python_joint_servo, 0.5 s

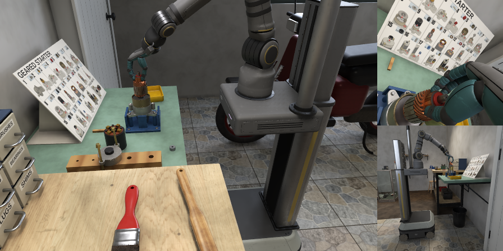R joints -28 7 -22 118 -38 31 67, 496 3 1019, 0 1 -100, 86 -50 0, 20, tips 13 23 104, 21 54 105, 5 56 105. Torso joints 578. Base. Camera 406 919 1379, -8 -84 -53, -100 10 0
arm.servo_j([-0.486, 0.131, -0.378, 2.051, -0.666, 0.533, 1.162])
arm.gripper.move(0.020)
arm.move_thumb(0.013, 0.023, 0.104)
arm.move_index(0.021, 0.054, 0.105)
arm.move_middle(0.005, 0.056, 0.105)
torso.move(0.578)
base.move(0.000, 0.000, 0.000)

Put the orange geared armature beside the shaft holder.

arm.servo_j([-0.482, 0.065, -0.361, 2.004, -0.612, 0.628, 1.075])
arm.gripper.move(0.004)
arm.move_thumb(0.016, 0.051, 0.092)
arm.move_index(0.018, 0.040, 0.100)
arm.move_middle(0.005, 0.040, 0.098)
